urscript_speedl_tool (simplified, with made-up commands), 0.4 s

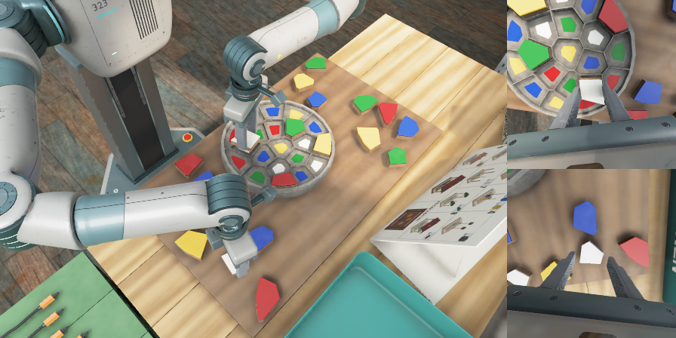R -43 811 291, 0 100 0, 46 0 -89, 67. L -17 791 599, 0 100 0, -44 0 -90, 45. Base. Camera 879, 0 84 54, 100 0 0

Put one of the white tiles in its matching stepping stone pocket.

right: speedl(in_tool([0.000, 0.002, 0.054, 0.00, 0.00, 0.00]), a=5)
right: rq_move(122)
left: speedl(in_tool([-0.001, 0.001, 0.043, 0.00, 0.00, 0.00]), a=5)
left: rq_move(184)
set_base([0.000, 0.000, 0.000])
